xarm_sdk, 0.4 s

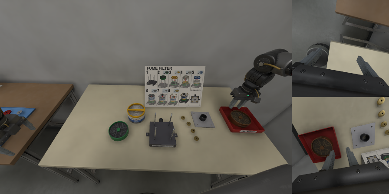R 442 -631 1013, 0 -1 -100, 27 96 0, 36. L 501 469 1013, 0 0 -100, 96 -28 0, 110. Base. Camera 130 -20 1519, 70 -17 -69, -24 -97 0
right.set_servo_cartesian([442.4, -630.5, 1012.9, -179.8, 0.3, 164.3])
right.set_gripper_position(275)
left.set_servo_cartesian([500.9, 469.1, 1012.7, 180.0, -0.2, 73.6])
left.set_gripper_position(850)
base.move(0.0, 0.0, 0.0)

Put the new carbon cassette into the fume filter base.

right.set_servo_cartesian([456.0, -521.6, 1034.8, -180.1, -0.1, 164.2])
left.set_servo_cartesian([501.0, 469.5, 1012.3, 180.0, -0.2, 73.6])
